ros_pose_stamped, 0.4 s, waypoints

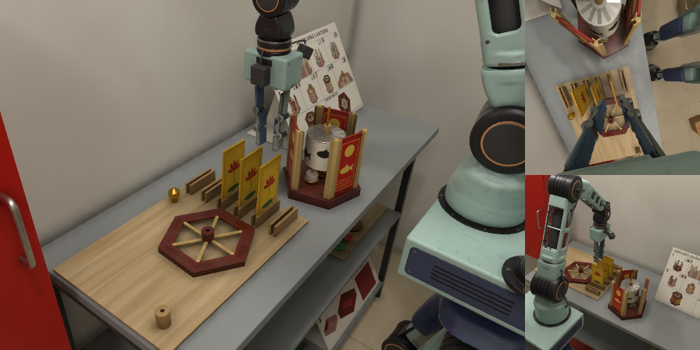R 446 59 1040, 0 0 -100, -100 -3 0, 30. Base. Camera -48 745 1501, 50 -67 -55, -79 -61 4
pose: {position: {x: 0.4462, y: 0.0586, z: 1.0401}, orientation: {x: 0.719, y: -0.695, z: -0.001, w: 0.001}}
gripper: {position: 0.0300}
base: {forward: 0.0000, left: 0.0000, turn_left: 0.000}

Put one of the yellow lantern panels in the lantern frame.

pose: {position: {x: 0.4477, y: 0.0500, z: 0.9806}, orientation: {x: 0.722, y: -0.692, z: -0.002, w: 0.002}}
base: {forward: -0.0002, left: -0.0001, turn_left: 0.000}
